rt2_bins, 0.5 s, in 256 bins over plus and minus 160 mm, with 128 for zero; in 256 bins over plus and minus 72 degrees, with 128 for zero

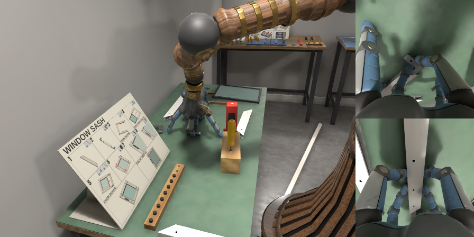R 681 84 17, 1 -2 -100, -90 44 -1, 51, tips 0 -36 177, 35 3 178, 3 35 177, -34 -2 177. L 608 240 19, 5 1 -100, -31 95 0, 13, tips 0 15 178, 127 0 172, 0 -17 178, -116 0 177. Base. Camera 83 1179 653, 48 -75 -46, -85 -52 -6

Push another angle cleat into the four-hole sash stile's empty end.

0 128 128 128 128 128 128 208 128 128 128 128 128 128 128 128 128 128 128 128 130 121 128 128 128 128 255 128 128 128 128 128 128 128 128 128 128 128 128 128 128 128
